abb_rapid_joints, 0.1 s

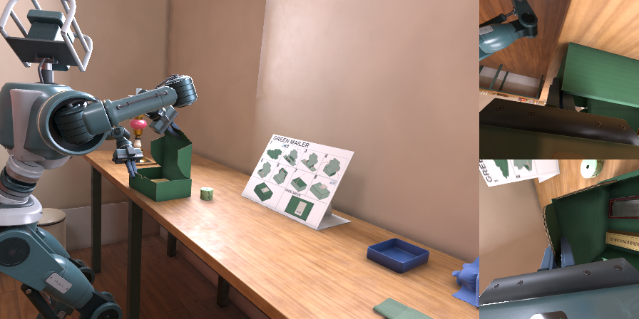R joints 112 17 -100 110 -122 83 7, 513 -2 1023, 76 0 -65, -65 -1 -76, 9. L joints 45 59 -58 119 97 -59 136, 375 112 839, 0 -70 -72, 100 0 -1, 3. Torso joints 321. Base. Camera -254 -1270 1226, 64 74 -19, 76 -64 8
T_ROB_R: MoveAbsJ [111.5,16.6,-100.1,109.6,-121.8,82.8,6.8], vmax, fine, tool0;
T_ROB_R: g_MoveTo 8.8;
T_ROB_L: MoveAbsJ [45.2,58.8,-58.2,118.9,96.6,-59.1,135.8], vmax, fine, tool0;
T_ROB_L: g_MoveTo 2.8;
Set_torso [320.8];
Set_base [0.0,0.0,0.0];

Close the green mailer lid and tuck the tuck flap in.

T_ROB_R: MoveAbsJ [111.1,15.5,-104.5,114.5,-133.8,85.3,15.1], vmax, fine, tool0;
T_ROB_R: g_MoveTo 8.5;
T_ROB_L: MoveAbsJ [45.2,58.7,-58.2,118.7,96.8,-59.2,135.6], vmax, fine, tool0;
T_ROB_L: g_MoveTo 0.1;
Set_base [0.0,-0.1,0.0];
